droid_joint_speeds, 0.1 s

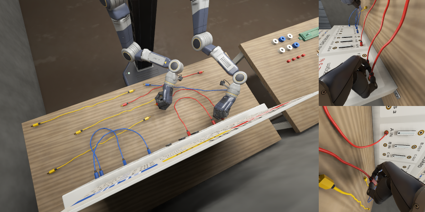R joints -20 23 -15 83 -52 -89 9, 521 -161 58, 1 -76 -65, 100 1 0, 1, tips 17 35 106, 19 57 108, 7 45 63, -10 44 56, -22 42 51. L joints 1 49 13 45 43 -62 -131, 737 153 71, 77 0 -64, 0 100 0, 3, tips 19 -34 107, 19 -59 108, 7 -46 62, -10 -43 56, -22 -41 51. Torso joints 573. Base. Camera 742 -316 868, -24 20 -95, 39 92 9

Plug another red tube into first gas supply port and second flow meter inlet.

[-0.12, 0.07, 0.07, -0.62, 0.00, -0.12, 0.69, 1.00, 0.000, 0.000, 0.000, -0.012, 0.025, 0.012, 0.000, 0.000, 0.000, 0.000, 0.000, 0.000, 0.000, 0.000, 0.000, 0.00, 0.00, 0.00, 0.00, 0.00, 0.00, 0.00, 1.00, 0.000, 0.000, 0.000, 0.000, 0.000, 0.000, 0.000, 0.000, 0.000, 0.000, 0.000, 0.000, 0.000, 0.000, 0.000, 0.000, 0.000, 0.000, 0.00]
